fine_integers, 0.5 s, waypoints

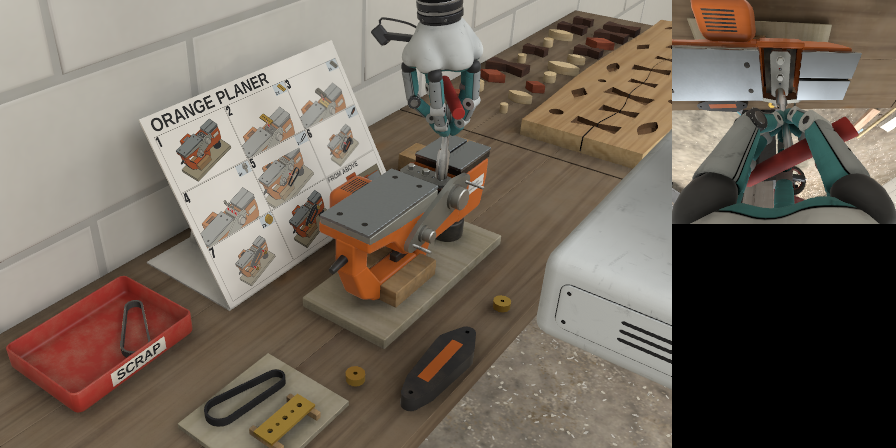R 474 -158 254, -10 -7 -99, -79 -61 12, 4, tips 0 -8 146, 9 -3 148, 7 9 146, -6 9 148, -9 -3 147. Base. Camera -1 673 698, 53 -65 -54, -78 -63 0
47443,-15827,25355,27230,-13380,-885,403,0,-787,14608,902,-281,14822,705,898,14639,-589,899,14766,-850,-298,14716,0,0,0

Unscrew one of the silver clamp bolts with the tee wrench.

47329,-15760,25459,30155,1356,83,1984,0,1313,13108,-1991,609,12526,-1107,-1411,12420,1411,-1900,12067,1935,688,12429,3,9,0
